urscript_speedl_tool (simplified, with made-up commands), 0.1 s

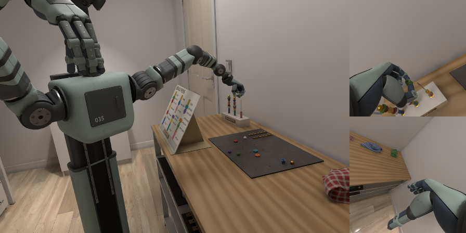R -149 15 372, 0 100 0, 70 0 -71, 81, tips 13 -10 103, 18 89 104, 3 90 105, -11 90 102. L 355 309 1329, 11 97 -20, -90 1 -44, 4, tips 15 -26 90, 16 -49 91, 6 -38 54, -9 -35 49. Base. Camera 482, -3 28 96, 100 9 0

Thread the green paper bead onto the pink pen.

right: speedl(in_tool([0.000, 0.000, 0.000, 0.00, 0.00, 0.00]), a=5)
right: rq_move(0)
right: set_thumb([0.000, 0.000, 0.000])
right: set_index([0.000, 0.000, 0.000])
right: set_middle([0.000, 0.000, 0.000])
right: set_ring([0.000, 0.000, 0.000])
left: speedl(in_tool([0.041, -0.001, 0.026, -0.01, 0.04, 0.00]), a=5)
left: rq_move(255)
left: set_thumb([0.000, 0.000, 0.000])
left: set_index([0.000, 0.000, 0.000])
left: set_middle([0.000, 0.000, 0.000])
left: set_ring([0.000, 0.000, 0.000])
set_base([0.000, 0.000, 0.00])
